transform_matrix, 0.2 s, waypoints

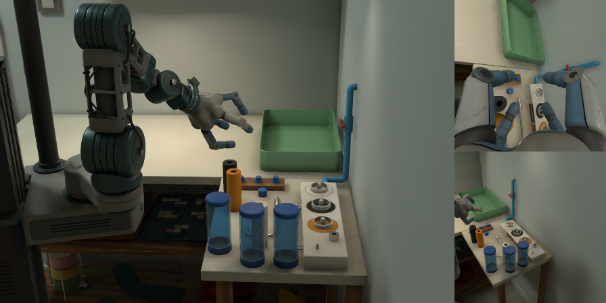R 444 103 212, 75 30 -59, 48 -86 17, 79, tips 0 -51 157, 47 0 156, 0 47 156, -47 0 156. Base. Camera 150 -1413 812, 16 90 -40, 98 -19 -3
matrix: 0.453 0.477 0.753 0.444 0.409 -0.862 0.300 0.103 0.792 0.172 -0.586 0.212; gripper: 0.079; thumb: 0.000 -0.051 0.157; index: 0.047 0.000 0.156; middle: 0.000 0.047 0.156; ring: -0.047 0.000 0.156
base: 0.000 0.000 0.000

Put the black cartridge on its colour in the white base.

matrix: 0.503 0.495 0.708 0.438 0.524 -0.826 0.206 0.101 0.687 0.268 -0.675 0.190; gripper: 0.081; thumb: 0.000 -0.050 0.157; index: 0.048 0.000 0.157; middle: 0.000 0.048 0.157; ring: -0.048 0.000 0.157
base: 0.000 0.000 -0.001
